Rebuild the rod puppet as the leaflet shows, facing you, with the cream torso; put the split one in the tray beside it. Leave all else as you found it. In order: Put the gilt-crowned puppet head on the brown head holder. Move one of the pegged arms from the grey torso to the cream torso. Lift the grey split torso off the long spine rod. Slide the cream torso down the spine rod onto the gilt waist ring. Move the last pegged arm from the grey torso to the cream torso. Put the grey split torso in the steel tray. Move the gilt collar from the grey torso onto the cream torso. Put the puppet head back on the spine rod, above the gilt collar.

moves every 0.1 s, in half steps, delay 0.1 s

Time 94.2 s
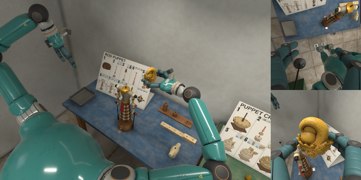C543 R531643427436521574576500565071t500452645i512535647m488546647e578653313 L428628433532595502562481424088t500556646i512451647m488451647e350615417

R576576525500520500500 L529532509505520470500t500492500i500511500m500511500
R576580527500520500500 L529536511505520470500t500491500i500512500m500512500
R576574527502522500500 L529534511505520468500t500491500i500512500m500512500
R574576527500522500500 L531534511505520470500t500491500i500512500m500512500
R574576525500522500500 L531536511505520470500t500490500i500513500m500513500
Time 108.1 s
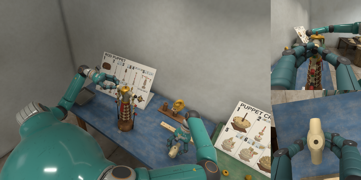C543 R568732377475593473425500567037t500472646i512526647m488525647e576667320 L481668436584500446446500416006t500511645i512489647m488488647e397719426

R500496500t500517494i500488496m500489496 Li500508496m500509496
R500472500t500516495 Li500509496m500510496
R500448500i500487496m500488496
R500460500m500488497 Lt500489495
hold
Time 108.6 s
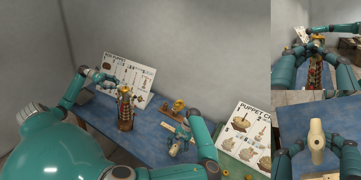C543 R568726377475593473425500567034t500474645i512525647m488525646e577665319 L481668436584500446446500416005t500511645i512489647m488488647e397719426

hold
Li500510496m500511495
Lt500489495
R500498500
Lt500488495
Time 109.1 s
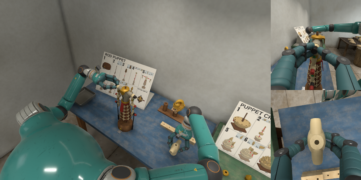C543 R568724377475593472425500567034t500474645i512525647m488525646e577664319 L481668436584500446446500416005t500511645i512489647m488488647e397719426

Li500511495m500512495
R498498502500502500500 L498500500
R482490500500508500500 L494500503t500487494
R462480500500518500500 L489500509m500513494
R441468502500528500500e504482484 L483500514
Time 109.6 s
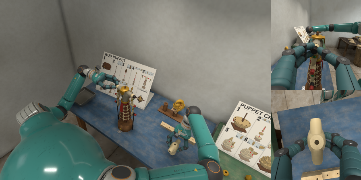C543 R565723377474593474428500570034t500474645i512525647m488525646e577664319 L481668436584500446446500416005t500511645i512489647m488488647e396719426

R423458503500534500500 L476500518
R415454502502538500500 L470500521
R415454502502540502500 L468498521
R415452502502540502500 L465496513
R415454502500540502500 L462498500
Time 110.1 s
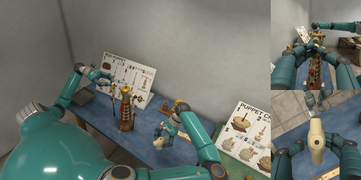C543 R544711378467593485455499590034t500474645i512525647m488525646e578659314 L473667441584500446446500416005t500510645i512489646m488488647e393718427

R413454502500538502500 L460498480500498500500
R413452502502538502500e500474504 L458500462
R413452504502540502500 L458500452502496500500
R415452508500540502500 L461500450
R416450514500538502500 L460500452500498502500
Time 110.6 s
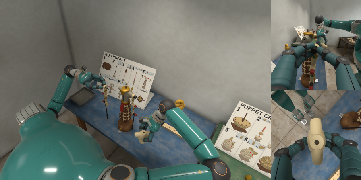C543 R520699379464593499491498600034t500474645i512525647m488525646e578653315 L462667433585501448448500415005t500510645i512489646m488488647e384721421

R418450520502538500500 L460500452500498502500
R419450526502540500500 L462500452500498500500
R422450533500540502500 L468500453500498500500t500488495i500512495
R426450539500540502500e471458570 L486500458500498500500
R427448545502540502500e461448573 L503500466
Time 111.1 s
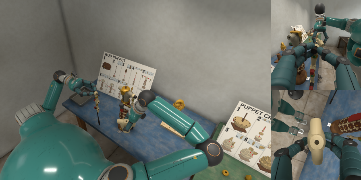C543 R498685386466593512527497596034t500474645i512525647m488525646e574646329 L453667420587502450450500413005t500510645i512489646m488488647e374725412

R429446549502538500500 L514500477
R431448552502538500500 L515500485
R444458543502532500500 L509500493
R459470528502522502500 L504500498
R479484514502512502500
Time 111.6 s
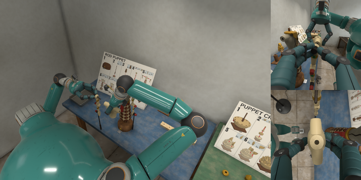C543 R481672399473593524556496582034t500474645i512525647m488525646e562632348 L455668415587502450450500413005t500511645i512489647m488488647e375726409

hold
R500500500500500500500 L500500500
hold
hold
hold
